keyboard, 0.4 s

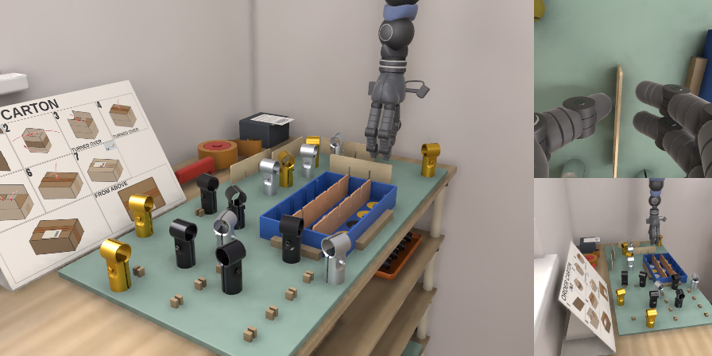R 273 372 1094, -4 100 -7, -53 -8 -84, 20, tips 0 -22 176, 15 20 178, -15 21 178. Base. Camera 470, 0 38 93, 100 1 0

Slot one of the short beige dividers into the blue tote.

> a1 f30 w1 x10 thumb 0 4 0 index 0 -6 0 middle 0 -5 0
